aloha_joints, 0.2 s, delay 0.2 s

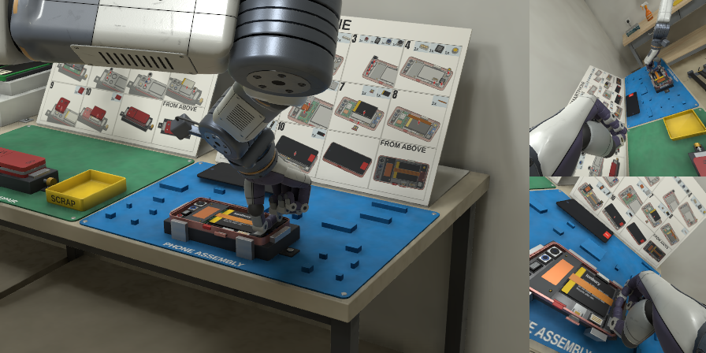R joints 82 85 -116 116 29 -42 78, 452 -431 28, 0 0 -100, 97 -24 0, 0, tips 17 40 106, 20 51 108, 7 44 68, -10 42 60, -21 40 55. L joints 79 8 -47 41 -86 86 120, 675 9 266, -5 -20 -98, -3 98 -20, 0, tips 14 -39 123, 21 -48 125, 4 -49 124, -12 -51 122, -28 -53 110. Torso joints 728. Base. Camera -652 -806 561, 88 31 -36, 32 -95 -1
[1.380, 0.136, -0.816, 0.715, -1.493, 1.503, 2.103, 0.00, 0.014, -0.039, 0.123, 0.021, -0.048, 0.125, 0.004, -0.049, 0.124, -0.012, -0.051, 0.122, -0.028, -0.053, 0.110, 1.424, 1.489, -2.031, 2.020, 0.510, -0.733, 1.357, 0.00, 0.017, 0.040, 0.106, 0.020, 0.051, 0.108, 0.007, 0.044, 0.068, -0.010, 0.042, 0.060, -0.021, 0.040, 0.055, 0.728, 0.000, 0.000, 0.000]

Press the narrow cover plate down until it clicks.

[1.380, 0.136, -0.816, 0.716, -1.493, 1.503, 2.103, 0.00, 0.014, -0.042, 0.122, 0.022, -0.051, 0.125, 0.004, -0.049, 0.124, -0.012, -0.051, 0.122, -0.028, -0.052, 0.110, 1.428, 1.490, -2.027, 2.019, 0.521, -0.734, 1.345, 0.00, 0.018, 0.044, 0.104, 0.020, 0.048, 0.106, 0.007, 0.044, 0.066, -0.010, 0.042, 0.058, -0.021, 0.040, 0.053, 0.728, 0.000, 0.000, 0.000]
